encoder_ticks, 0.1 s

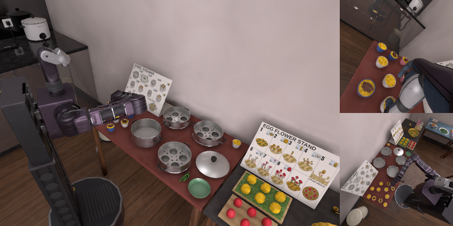R joints 95 6 -111 112 75 -34 20, 328 168 164, 0 0 -100, -5 100 0, 32, tips 13 8 95, 13 70 94, 5 36 62, -9 34 55, -18 33 50. Torso joints 646. Base. Camera 100 -984 1044, 39 69 -61, 88 -47 4
3131,2122,790,3319,2898,1661,2280,32,13,8,95,13,70,94,5,36,62,-9,34,55,-18,33,50,646,0,0,2048

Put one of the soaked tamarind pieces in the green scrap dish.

3120,2147,763,3252,2930,1693,2231,31,13,10,93,13,67,92,5,36,62,-8,34,55,-18,33,49,647,0,0,2048
